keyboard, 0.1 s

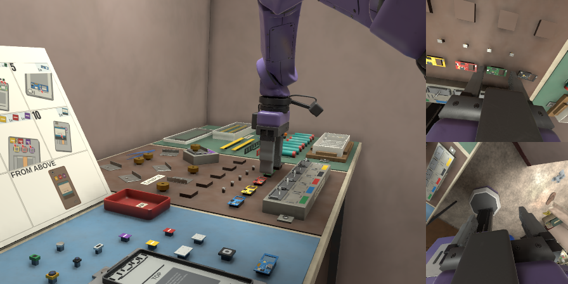R 509 -56 792, 0 100 0, 85 0 53, 94. L 138 226 829, 0 100 0, 41 0 91, 56. Base. Camera 252, 1 21 98, 100 -3 0

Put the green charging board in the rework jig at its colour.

L> f1
